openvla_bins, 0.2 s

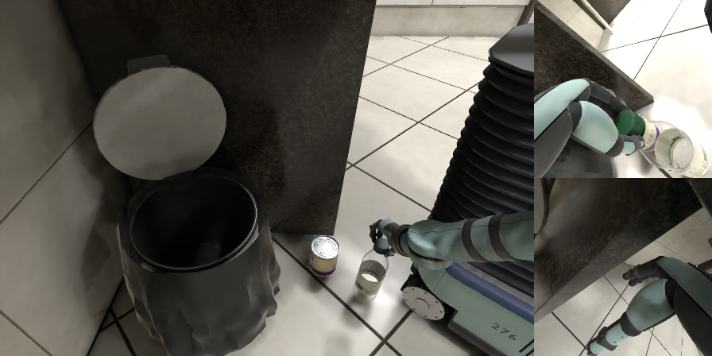R 239 -402 654, 2 75 66, -73 -44 52, 81, tips 13 -10 103, 18 89 104, 3 90 105. L 280 164 795, -2 65 76, 29 73 -62, 28, tips 13 -18 104, 18 -58 105, 3 -58 105. Camera 884, -2 -75 -66

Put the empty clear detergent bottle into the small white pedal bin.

128 128 128 128 128 128 255 128 128 128 128 128 128 128 128 128 127 121 121 128 128 128 42 128 128 128 128 128 128 128 128 128
